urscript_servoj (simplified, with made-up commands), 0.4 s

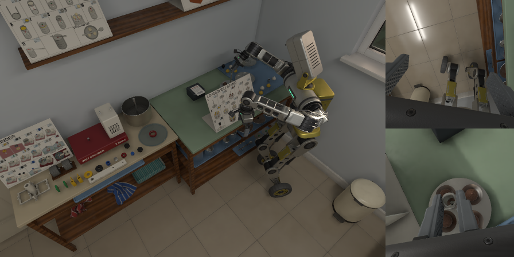R joints 123 8 108 113 -82 -80 50, 360 -506 1001, 60 9 -79, 15 -99 -1, 19. L joints 132 34 -118 74 -57 98 -146, 490 231 1166, 0 0 -100, 0 -100 0, 110. Torso joints 402. Base. Camera 839 1038 2154, -6 -64 -76, -99 12 -3
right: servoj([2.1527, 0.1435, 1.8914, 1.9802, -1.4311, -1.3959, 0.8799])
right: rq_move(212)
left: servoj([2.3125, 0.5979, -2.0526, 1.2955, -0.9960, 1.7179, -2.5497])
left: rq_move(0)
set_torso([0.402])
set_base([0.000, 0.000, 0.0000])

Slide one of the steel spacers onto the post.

right: servoj([2.0715, 0.2226, 2.0134, 1.9728, -1.3184, -1.3393, 0.7646])
right: rq_move(255)
left: servoj([2.3101, 0.5994, -2.0535, 1.2994, -0.9975, 1.7139, -2.5482])
set_torso([0.403])
set_base([0.000, 0.000, -0.0001])
